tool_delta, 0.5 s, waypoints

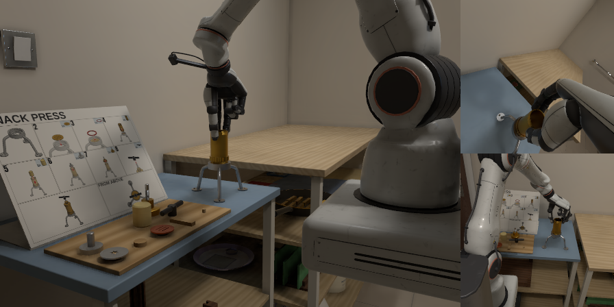R -36 137 1173, -1 100 0, 24 0 97, 44, tips 22 34 176, 34 98 178, 9 100 178, -14 61 79, -31 60 72. Base. Camera 324, 0 17 99, 100 0 0

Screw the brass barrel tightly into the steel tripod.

R499502500499498608485t499510498i499495499m500494498r500500500l501500500 B500500500
